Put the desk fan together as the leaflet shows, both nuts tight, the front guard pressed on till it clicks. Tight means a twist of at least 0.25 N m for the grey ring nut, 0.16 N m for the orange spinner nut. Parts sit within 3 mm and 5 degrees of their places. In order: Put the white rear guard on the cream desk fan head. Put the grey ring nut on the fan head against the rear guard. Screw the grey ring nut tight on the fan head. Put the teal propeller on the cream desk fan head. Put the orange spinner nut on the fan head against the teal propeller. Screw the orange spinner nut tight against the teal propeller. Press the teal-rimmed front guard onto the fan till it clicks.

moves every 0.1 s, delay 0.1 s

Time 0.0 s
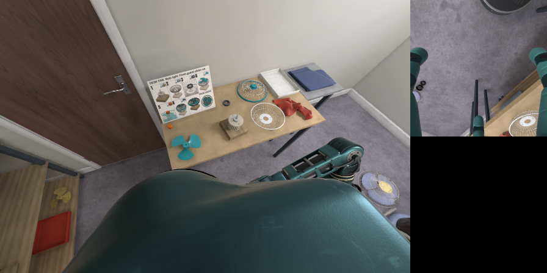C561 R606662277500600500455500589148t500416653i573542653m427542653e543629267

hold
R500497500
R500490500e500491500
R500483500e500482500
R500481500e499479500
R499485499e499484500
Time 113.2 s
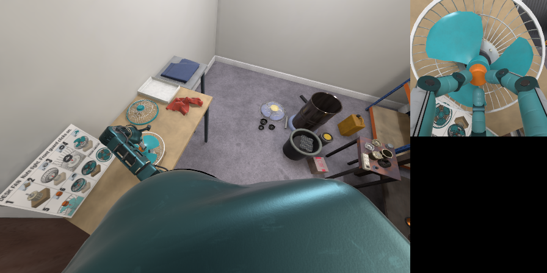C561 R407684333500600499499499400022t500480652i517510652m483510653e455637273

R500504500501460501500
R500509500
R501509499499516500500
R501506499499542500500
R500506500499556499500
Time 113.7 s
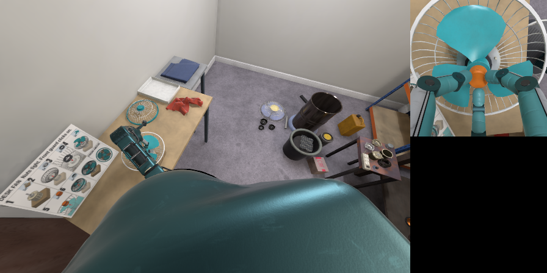C561 R406686333500600500546501411022t500480653i517510652m483510652e461640272

R500505501499560499500m499501501
R500505501500561499500
R500505501500562498500m498501501
R500505500500562498500
R500504500500561499500
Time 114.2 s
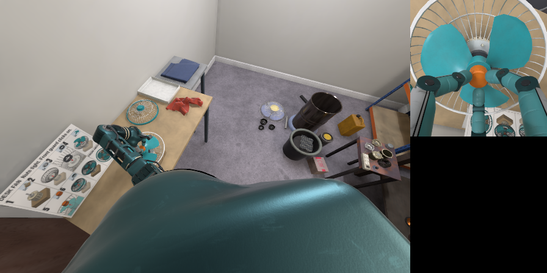C561 R406686333499600500435499424022t500480652i517510652m483510652e448631277

R501500500499544499500
R501495500499520498500
R501494500500488499500i500500501
R500496500500460500500
R502499499500444500500i501500500m501500500
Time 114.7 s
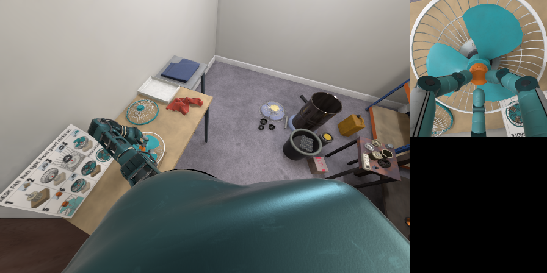C561 R407684332500600500414500448023t500480652i517510653m482510653e442623282

R502499499500440500500
R502500499500440500500i500500499
R501500500501440500500
R500501501501440500500
R500501501500441500500
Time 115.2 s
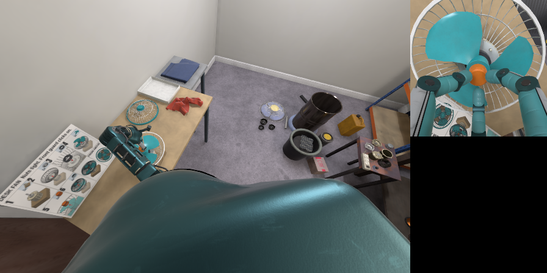C561 R407684333500600500497500400023t500480652i517510652m483510653e455637273

R501503501500458501500
R501508500501482501500
R501509499500513500500
R500506499499540500500
R500506500499555500500
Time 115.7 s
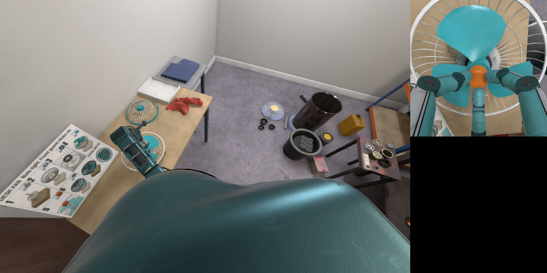C561 R406686333500600500539501408022t500480653i517510652m484509652e461640272

R500505501499560499500
R500505501500561499500m498501501
R500505501500562498500
R501504500499562498500
R501504500499562498500m498501501
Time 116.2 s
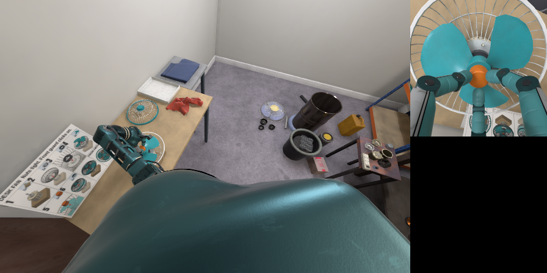C561 R406686333499600500437499422023t500481652i518510652m484510652e448632277

R501501500500547498500i499499500m498501501
R501495500500522498500m498501502
R501493500499506499500
Rm500500501
Rm501499499
